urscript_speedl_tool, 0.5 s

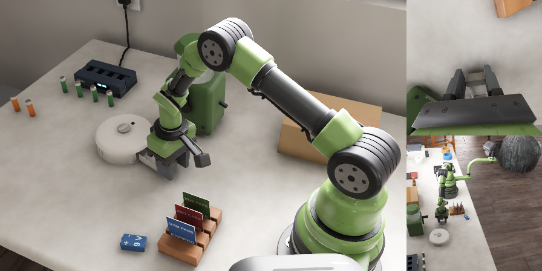R -61 652 638, 0 100 0, -65 0 -76, 39. Camera 681, 0 66 75, 100 -1 0

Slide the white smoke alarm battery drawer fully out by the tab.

speedl(in_tool([0.000, 0.000, -0.006, 0.00, -0.01, 0.00]), a=5)
rq_move(120)
